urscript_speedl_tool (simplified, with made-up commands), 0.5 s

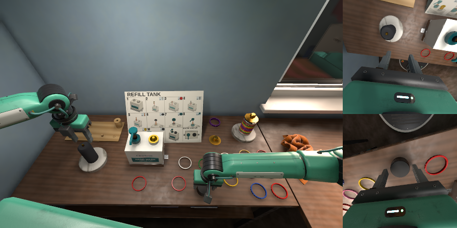R 147 711 244, 0 100 0, -100 0 7, 70. L -354 499 353, 0 100 0, 100 0 -3, 51. Base. Camera 749, 0 71 70, 100 0 0

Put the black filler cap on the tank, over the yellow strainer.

right: speedl(in_tool([0.000, 0.001, 0.023, 0.00, 0.00, -0.01]), a=5)
right: rq_move(92)
left: speedl(in_tool([0.000, 0.000, 0.000, 0.00, 0.00, 0.00]), a=5)
left: rq_move(138)
set_base([0.000, 0.000, 0.000])
